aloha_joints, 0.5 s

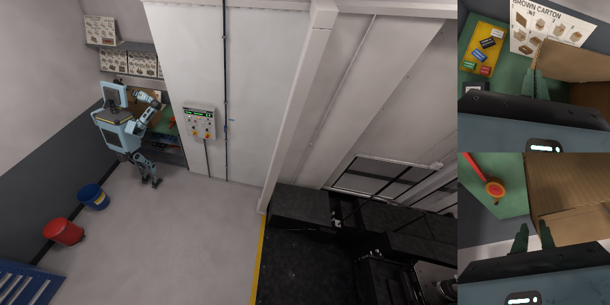R joints 134 28 -86 113 91 -86 -104, 425 -50 1295, 56 13 -82, -20 98 2, 22. L joints 93 41 -37 98 52 -115 42, 550 333 1294, 59 13 -79, 20 -98 0, 3. Torso joints 503. Base. Camera -1013 -1786 2589, 61 25 -75, 38 -92 0
[1.623, 0.714, -0.648, 1.713, 0.906, -2.009, 0.738, 0.03, 2.344, 0.484, -1.495, 1.970, 1.589, -1.508, -1.806, 0.20, 0.503, 0.000, 0.000, 0.000]

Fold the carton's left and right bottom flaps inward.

[1.624, 0.713, -0.649, 1.711, 0.905, -2.012, 0.742, 0.00, 2.373, 0.473, -1.463, 1.916, 1.631, -1.543, -1.846, 0.20, 0.503, 0.000, 0.000, 0.000]
